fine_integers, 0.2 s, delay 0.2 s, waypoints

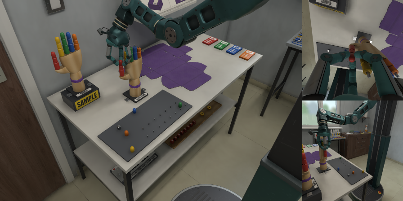R 615 55 231, 0 0 -100, -20 -98 0, 15, tips 0 -17 151, 12 7 151, -15 9 152. Base. Camera -147 542 790, 57 -49 -66, -66 -75 -1
61467,5485,23115,31242,-3135,19,1536,0,-1666,15118,1223,706,15146,-1486,858,15217,0,0,0

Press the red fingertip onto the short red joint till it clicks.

61284,5675,26038,31237,-3138,53,1808,0,-1831,15114,1423,806,15046,-1428,867,15176,-11,0,-1
